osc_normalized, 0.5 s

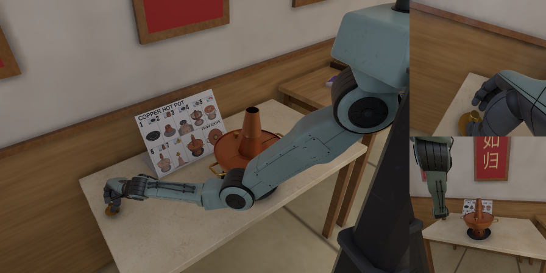R 558 615 48, 13 40 -91, 96 16 21, 34, tips 20 30 149, 31 83 150, 8 83 150, -13 48 80. Base. Camera -330 457 911, 79 -22 -57, -31 -95 -6

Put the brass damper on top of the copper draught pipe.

[0.001, 0.000, -0.035, 0.000, 0.000, 0.000, 0.51, -0.001, 0.023, 0.000, 0.000, -0.028, 0.002, 0.000, -0.019, 0.001, 0.000, 0.000, 0.000, 0.000, 0.000, 0.000]
